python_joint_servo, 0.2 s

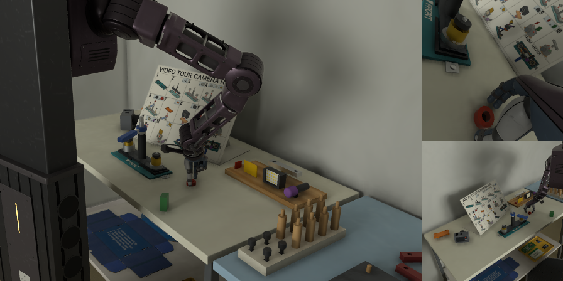R joints 57 49 -130 107 158 41 -75, 333 -158 20, 0 0 -100, 88 48 0, 42, tips 13 12 105, 20 67 106, 5 67 105, -8 34 55, -18 33 50. Torso joints 764. Base. Camera -731 -972 636, 77 54 -34, 58 -81 3
arm.servo_j([0.996, 0.856, -2.262, 1.869, 2.756, 0.719, -1.304])
arm.gripper.move(0.042)
arm.move_thumb(0.013, 0.012, 0.105)
arm.move_index(0.020, 0.067, 0.106)
arm.move_middle(0.005, 0.067, 0.105)
arm.move_ring(-0.008, 0.034, 0.055)
arm.move_little(-0.018, 0.033, 0.050)
torso.move(0.764)
base.move(0.000, 0.000, 0.000)

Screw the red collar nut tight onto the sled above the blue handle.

arm.servo_j([0.976, 0.846, -2.254, 1.843, 2.738, 0.713, -1.289])
arm.gripper.move(0.037)
arm.move_thumb(0.013, 0.015, 0.104)
arm.move_index(0.020, 0.065, 0.106)
arm.move_middle(0.005, 0.065, 0.105)
